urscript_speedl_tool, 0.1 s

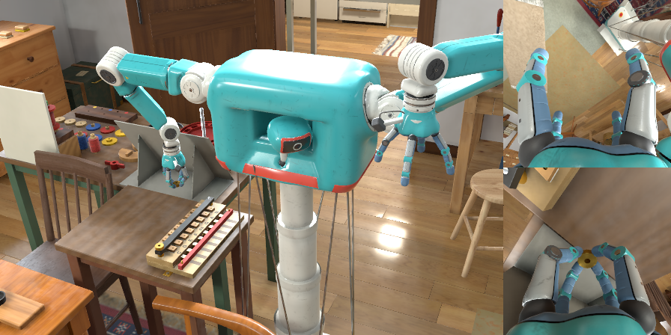R -330 1067 1755, 0 100 0, -89 0 45, 21, tips 0 -18 122, 18 0 122, 0 17 122, -16 0 122. L 298 603 1024, 0 100 -1, -90 0 44, 126, tips 0 73 123, 73 0 123, 0 -73 123, -73 0 123. Base. Camera 1162, -3 50 86, 100 6 0

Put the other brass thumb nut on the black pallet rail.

speedl(in_tool([0.015, -0.260, -0.011, 0.00, 0.00, 0.00]), a=5) # right
rq_move(241) # right
set_thumb([0.000, 0.000, 0.000]) # right
set_index([0.000, 0.000, 0.000]) # right
set_middle([0.000, 0.000, 0.000]) # right
set_ring([0.000, 0.000, 0.000]) # right
speedl(in_tool([0.000, 0.000, 0.000, 0.00, 0.00, 0.00]), a=5) # left
rq_move(0) # left
set_thumb([0.000, 0.000, 0.000]) # left
set_index([0.000, 0.000, 0.000]) # left
set_middle([0.000, 0.000, 0.000]) # left
set_ring([0.000, 0.000, 0.000]) # left
set_base([0.000, 0.000, 0.00])
